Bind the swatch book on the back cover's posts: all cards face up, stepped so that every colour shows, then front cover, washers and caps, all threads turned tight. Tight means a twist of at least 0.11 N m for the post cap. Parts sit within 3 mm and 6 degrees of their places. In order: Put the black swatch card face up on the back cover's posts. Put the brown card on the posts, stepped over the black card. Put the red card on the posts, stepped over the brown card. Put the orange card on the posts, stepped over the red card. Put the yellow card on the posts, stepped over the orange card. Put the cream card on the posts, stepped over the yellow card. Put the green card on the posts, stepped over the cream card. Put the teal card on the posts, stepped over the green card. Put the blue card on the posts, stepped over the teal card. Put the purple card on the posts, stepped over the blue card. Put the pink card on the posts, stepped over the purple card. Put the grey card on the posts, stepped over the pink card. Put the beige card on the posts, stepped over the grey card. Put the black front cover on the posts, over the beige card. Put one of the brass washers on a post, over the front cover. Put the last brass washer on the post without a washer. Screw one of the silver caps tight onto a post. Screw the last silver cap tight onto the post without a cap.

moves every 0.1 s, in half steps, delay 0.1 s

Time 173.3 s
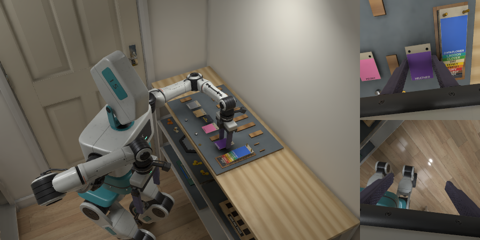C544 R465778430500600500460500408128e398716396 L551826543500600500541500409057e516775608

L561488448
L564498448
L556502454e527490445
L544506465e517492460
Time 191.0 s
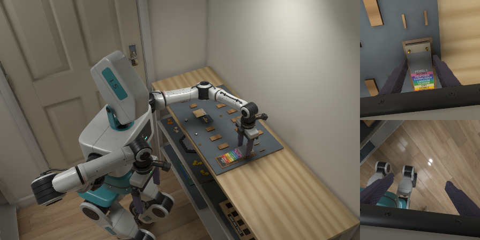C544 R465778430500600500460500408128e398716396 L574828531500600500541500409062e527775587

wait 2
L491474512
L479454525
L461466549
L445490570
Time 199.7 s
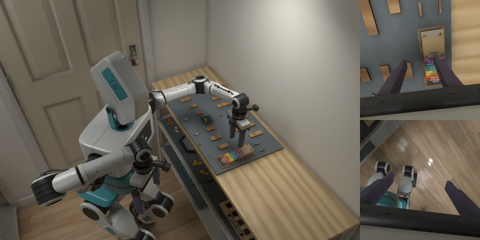C544 R465778430500600500461500408128e398716396 L563820540501600500542500409065e521773599

L441502591
L441502591
L441500591
L442500590
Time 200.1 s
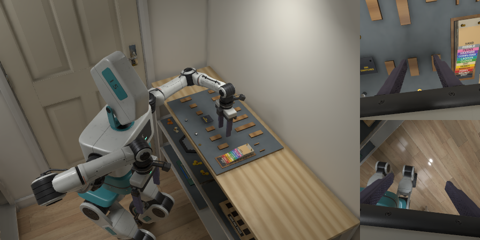C544 R465778430500600500460500408128e398716396 L550820560501600500542500409065e506773618

L442502590
L442502590
L443512587
L448524581501502502500
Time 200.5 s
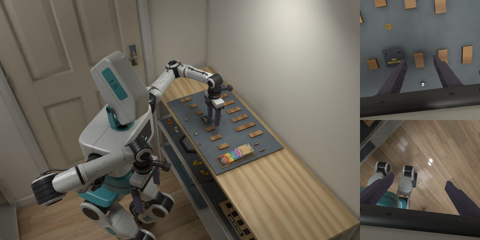C544 R465778430500600500460500408128e398716396 L538820580501600500542500409065e485769632

L462534560
L476536538
L489524518
hold
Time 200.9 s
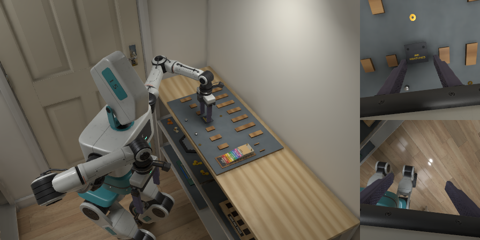C544 R465778430500600500460500408128e398716396 L529827593500600500541500409065e468765637

hold
L500500500
L500502500
L500512500
L500520500
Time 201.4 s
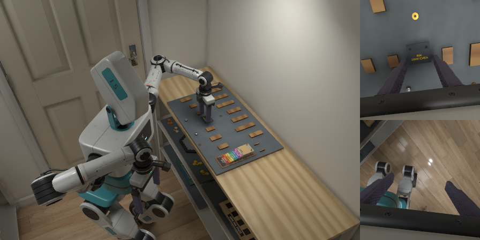C544 R465778430500600500460500408128e398716396 L528828594500600500541500409065e467765637

L500520500
L500516500
hold
L500502500
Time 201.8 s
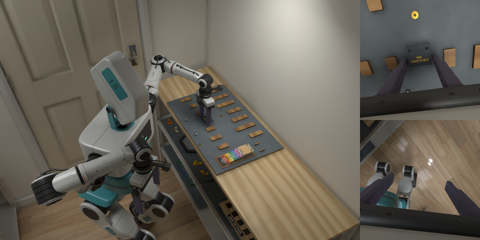C544 R465778430500600500460500408128e398716396 L528832594500600500541500409065e467765637

hold
L500500500500498500495
Le498506501
L500500500500500500495
